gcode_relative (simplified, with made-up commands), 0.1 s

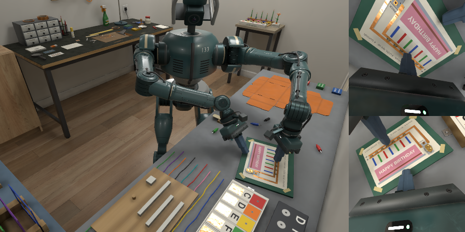R 521 187 24, 50 47 -73, 67 -74 -1, 0. L 573 294 33, 0 0 -100, -100 -9 0, 0. Base. Camera 1166 -132 635, -82 5 -57, 4 100 3

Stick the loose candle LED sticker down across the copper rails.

T2 G91 G1 X-0.9 Y1.2 Z-2.7 A0.0 B0.0 C0.0 S0.4
